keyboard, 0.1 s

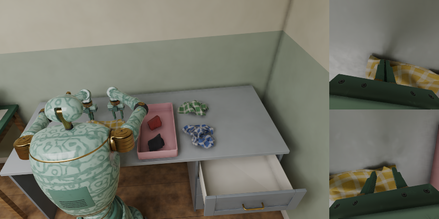R -415 1136 1240, 1 99 -14, 100 -1 0, 44. L -621 1149 1249, 0 99 -15, 100 0 0, 3. Base. Camera 1179, -4 66 75, 100 7 0

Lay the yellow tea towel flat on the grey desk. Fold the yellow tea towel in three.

L> a2 r10 s2 z3
